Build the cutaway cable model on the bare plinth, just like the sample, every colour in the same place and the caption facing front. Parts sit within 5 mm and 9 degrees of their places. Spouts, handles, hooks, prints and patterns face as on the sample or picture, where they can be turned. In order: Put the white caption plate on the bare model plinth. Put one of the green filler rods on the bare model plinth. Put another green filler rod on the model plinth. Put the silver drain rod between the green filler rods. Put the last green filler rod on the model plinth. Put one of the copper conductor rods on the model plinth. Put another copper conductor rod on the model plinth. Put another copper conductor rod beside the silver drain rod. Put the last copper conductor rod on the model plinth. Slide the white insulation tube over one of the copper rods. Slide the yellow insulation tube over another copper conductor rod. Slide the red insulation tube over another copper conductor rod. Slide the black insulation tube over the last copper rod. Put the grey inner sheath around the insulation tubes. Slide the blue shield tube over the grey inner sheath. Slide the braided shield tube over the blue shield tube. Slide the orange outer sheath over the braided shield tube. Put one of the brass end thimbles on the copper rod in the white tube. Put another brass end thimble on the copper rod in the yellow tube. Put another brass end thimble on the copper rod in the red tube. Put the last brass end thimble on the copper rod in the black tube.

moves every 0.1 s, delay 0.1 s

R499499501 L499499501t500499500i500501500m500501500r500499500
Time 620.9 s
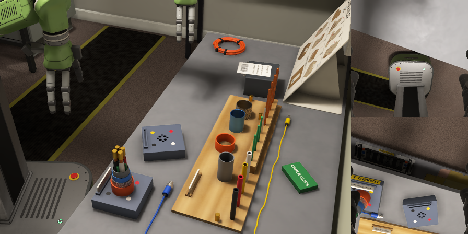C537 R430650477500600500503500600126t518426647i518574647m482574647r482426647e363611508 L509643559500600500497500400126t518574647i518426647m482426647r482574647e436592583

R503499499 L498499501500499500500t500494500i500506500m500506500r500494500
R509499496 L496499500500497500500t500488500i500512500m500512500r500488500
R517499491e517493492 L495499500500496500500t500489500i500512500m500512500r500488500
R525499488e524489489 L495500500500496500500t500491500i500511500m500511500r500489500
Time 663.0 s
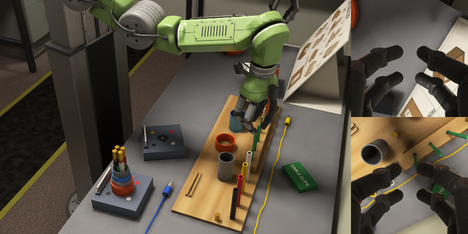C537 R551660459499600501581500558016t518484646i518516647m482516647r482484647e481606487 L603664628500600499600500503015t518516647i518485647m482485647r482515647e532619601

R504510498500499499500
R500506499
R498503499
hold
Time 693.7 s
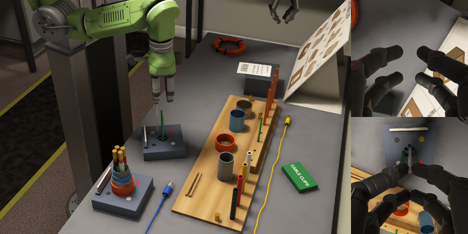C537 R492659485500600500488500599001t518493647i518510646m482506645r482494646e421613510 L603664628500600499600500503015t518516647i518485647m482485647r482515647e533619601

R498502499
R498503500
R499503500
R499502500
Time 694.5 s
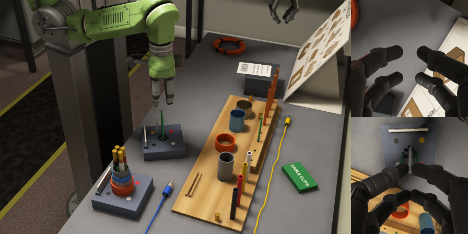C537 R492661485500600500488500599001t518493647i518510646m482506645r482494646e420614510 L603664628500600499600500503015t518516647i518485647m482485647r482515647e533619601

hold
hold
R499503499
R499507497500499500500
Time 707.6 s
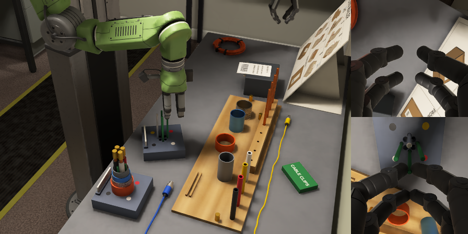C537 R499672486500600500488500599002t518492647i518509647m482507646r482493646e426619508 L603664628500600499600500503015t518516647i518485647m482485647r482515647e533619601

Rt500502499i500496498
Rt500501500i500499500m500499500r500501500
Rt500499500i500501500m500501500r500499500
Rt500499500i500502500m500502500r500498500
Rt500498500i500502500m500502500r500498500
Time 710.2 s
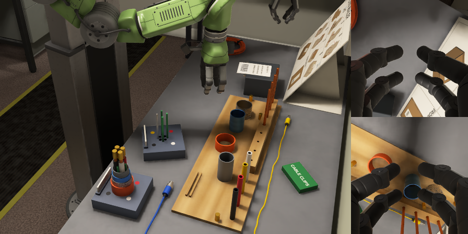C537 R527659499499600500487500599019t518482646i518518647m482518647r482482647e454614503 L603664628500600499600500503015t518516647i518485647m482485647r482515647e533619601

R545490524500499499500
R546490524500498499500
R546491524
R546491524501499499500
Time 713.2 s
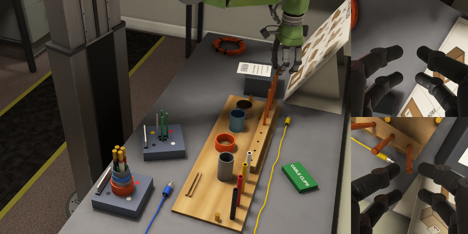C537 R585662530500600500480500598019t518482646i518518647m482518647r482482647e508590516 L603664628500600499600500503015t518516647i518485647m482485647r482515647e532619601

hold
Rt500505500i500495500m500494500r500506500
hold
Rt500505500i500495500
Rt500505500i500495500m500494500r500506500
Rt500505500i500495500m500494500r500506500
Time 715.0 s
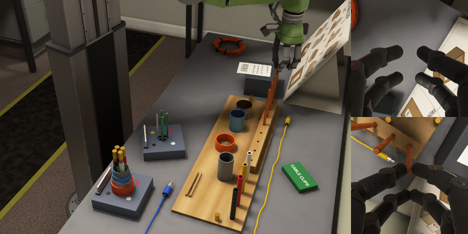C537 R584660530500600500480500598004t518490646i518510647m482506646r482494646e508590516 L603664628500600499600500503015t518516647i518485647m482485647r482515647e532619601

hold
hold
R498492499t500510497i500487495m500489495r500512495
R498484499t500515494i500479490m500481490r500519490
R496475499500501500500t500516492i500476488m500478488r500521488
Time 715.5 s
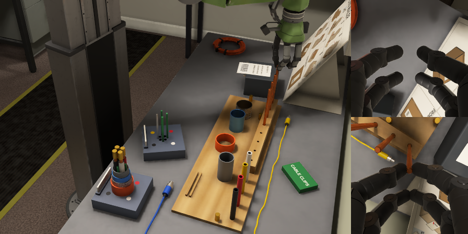C537 R585658530500600500480500598003t518491647i518510647m482506646r482495646e508589516 L603664628500600499600500503015t518516647i518485647m482485647r482515647e532619601

R492471498500502500500t500516492r500521488
R483474495500504500500i500476487e487506497
R472481490500506501500e479515494
R461486484500510501500
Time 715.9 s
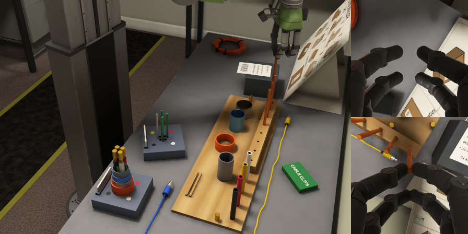C537 R580648528501600500484500599002t518492646i518510647m482505646r482495646e504590515 L603664628500600499600500503015t518516647i518485647m482485647r482515647e532619601

R454488479500512501500
R450489476500513501500
R449490473500514501500
R449493471500514501500
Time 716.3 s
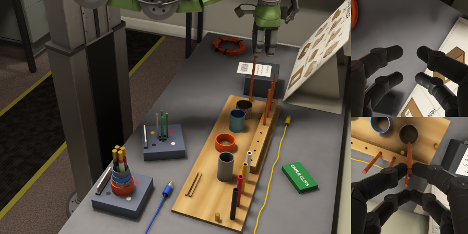C537 R564643521501600500499500600002t518492646i518510647m482505646r482495646e489598510 L603664628500600499600500503015t518516647i518485647m482485647r482515647e532619601

R451496469500514501500
R452499468500514502500
R453503466500514502500
R454506464500514501500
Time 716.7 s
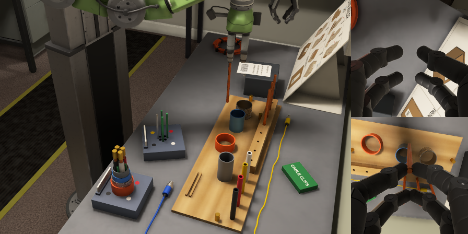C537 R544641509501600500519499598002t518492646i518510647m482505646r482495646e469601505 L603664628500600499600500503015t518516647i518485647m482485647r482515647e533619601

R454507463500514501500
R455507463499514501500
R456507463499514501500
R456507464500513501500
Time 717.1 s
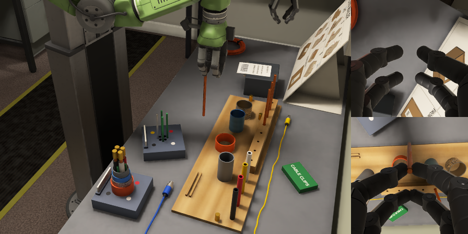C537 R524644492501600500540499592002t518492646i518510647m482505646r482495646e451603502 L603664628500600499600500503015t518516647i518485647m482485647r482515647e533619601

R457507466500513501500
R461506473500512501500
R465506481499510501500
R471508490499507501500
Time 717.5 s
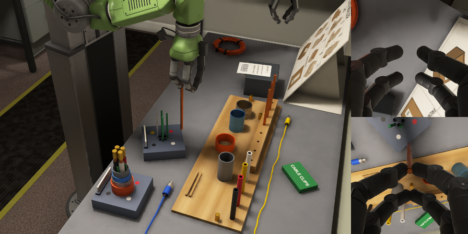C537 R507646479501600501556499583002t518492646i518510647m482505646r482495646e438604504 L603664628500600499600500503015t518516647i518485647m482485647r482515647e533619601

R477509498500505501500
R485509502500503501500
R491507502500502501500e494505503
R496504501e498504501
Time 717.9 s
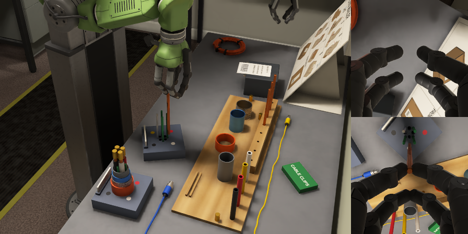C537 R499650478500600500561500579002t518492646i518510647m482505646r482495646e431605507 L603664628500600499600500503015t518516647i518485647m482485647r482515647e533619601

R498501500e499502500
R498501500
R498502500
hold
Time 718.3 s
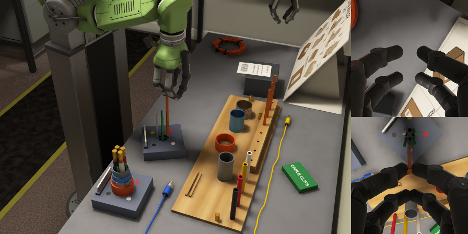C537 R499650479500600500561500579002t518492646i518510647m482505646r482495646e430606508 L603664628500600499600500503015t518516647i518485647m482485647r482515647e533619601

hold
hold
hold
hold
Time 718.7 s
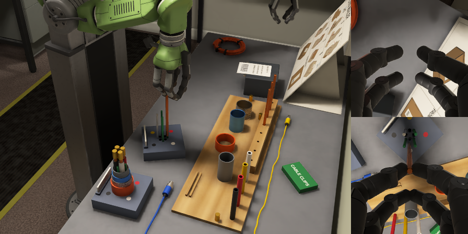C537 R499651479500600500561500579002t518492646i518510647m482505646r482495646e430607508 L603664628500600499600500503015t518516647i518485647m482485647r482515647e533619601

hold
R499500500
hold
hold
hold
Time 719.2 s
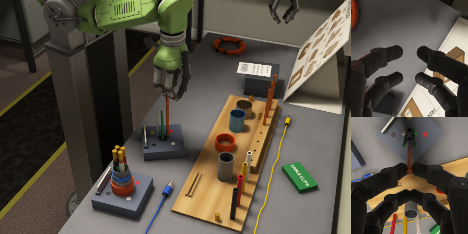C537 R499651479500600500561500579002t518492646i518510647m482505646r482495646e430607508 L603664628500600499600500503015t518516647i518485647m482485647r482515647e533619601

R497503501
R495505503500501499500
R493506504
R494505504
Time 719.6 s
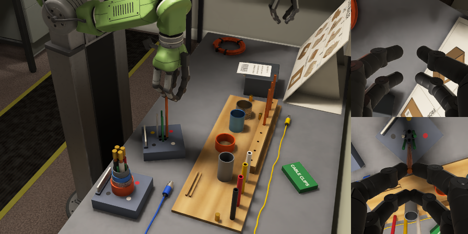C537 R498652479500600500562500578002t518492646i518510647m482505646r482495646e429607508 L603664628500600499600500503015t518516647i518485647m482485647r482515647e533619601

R496506502
R498506500
R499505499
R499504499
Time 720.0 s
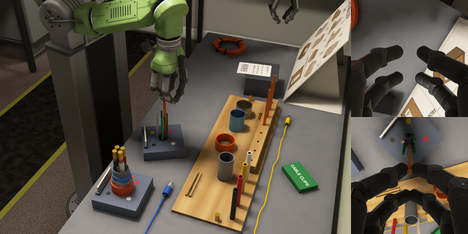C537 R497655480500600500562500578002t518492646i518510647m482505646r482495646e427608509 L603664628500600499600500503015t518516647i518485647m482485647r482515647e533619601

R498504500
R498504500
hold
hold
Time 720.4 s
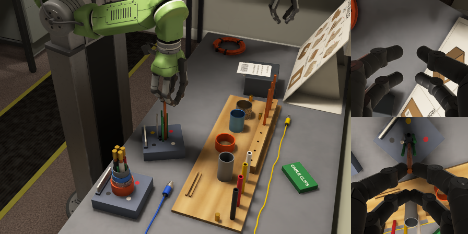C537 R497657480500600500562500578002t518492646i518510647m482505646r482495646e427609509 L603664628500600499600500503015t518516647i518485647m482485647r482515647e533619601

hold
hold
R498502500
R498505500
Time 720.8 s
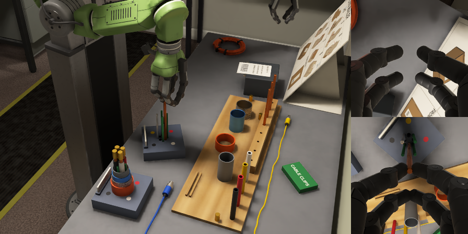C537 R497657480500600500562500578002t518492646i518510647m482505646r482495646e427609509 L603664628500600499600500503015t518516647i518485647m482485647r482515647e533619601

R498507500
R498507499
R498507499
R498507500
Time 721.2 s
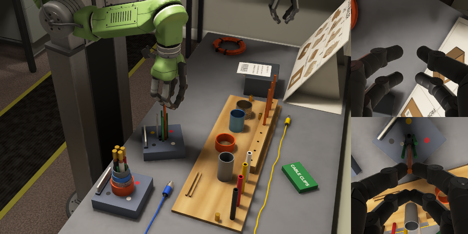C537 R497660480500600500562500578002t518492646i518510647m482505646r482495646e426610509 L603664628500600499600500503015t518516647i518485647m482485647r482515647e533619601

R499507500
R499505500
hold
hold
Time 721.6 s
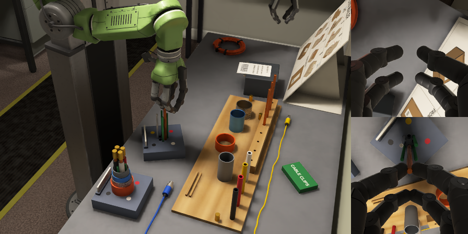C537 R497663480500600500562500578002t518492646i518510647m482505646r482495646e426611509 L603664628500600499600500503015t518516647i518485647m482485647r482515647e533619601

R498500499
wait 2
Rt500512494i500482491m500484491r500516491
Rt500504499i500493498m500494498r500506498
Rt500499500i500501500m500501500r500499500
Rt500499500i500501500m500501500r500499500
Rt500498499i500502499m500502499r500498499
Rt500498499i500502499m500502499r500498499
Rt500494500i500505500m500507500r500493500
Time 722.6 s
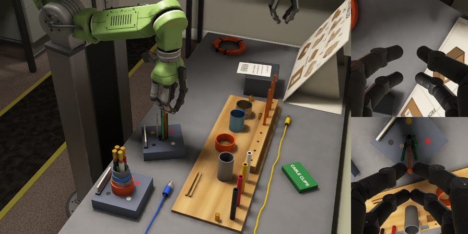C537 R497663480500600500562500578006t518490647i518512647m482507646r482493646e426611509 L603664628500600499600500503015t518516647i518485647m482485647r482515647e533619601

Rt500493500i500507500m500509501r500490501
Ri500505500m500508501
Ri500502500
hold
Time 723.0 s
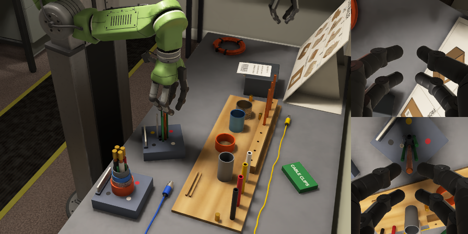C537 R497663480500600500562500578019t518483646i518518646m482515646r482485646e426611509 L603664628500600499600500503015t518516647i518485647m482485647r482515647e533619601

R499499500m500501500
R499498500
R498495500
R499490500
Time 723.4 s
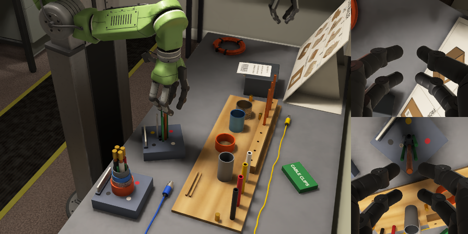C537 R497662480500600500562500578020t518482646i518518647m482517647r482483647e426611509 L603664628500600499600500503015t518516647i518485647m482485647r482515647e533619601

R502483501500499500500
R506478503500497500500
R516481508500494500500
R528487513500491500500
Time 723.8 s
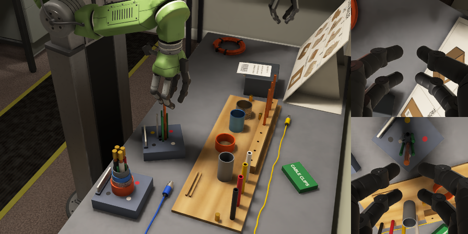C537 R498656481500600500561500580020t518482646i518518647m482518647r482483647e428609508 L603664628500600499600500503015t518516647i518485647m482485647r482515647e533619601

R539493518500487500500
R545496521500485500500
R549497523500484500500e544503492 Le500499500
R550496524501483499500
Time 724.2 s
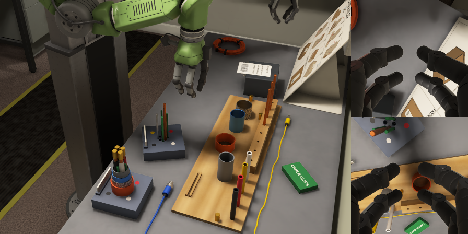C537 R514653488500600499546501589020t518482646i518518647m482518647r482483647e440608503 L603664628500600499600500503015t518516647i518485647m482485647r482515647e533619601

R550496524501483499500
R549496524501483499500
R549496524500483499500
R550496524500483499500
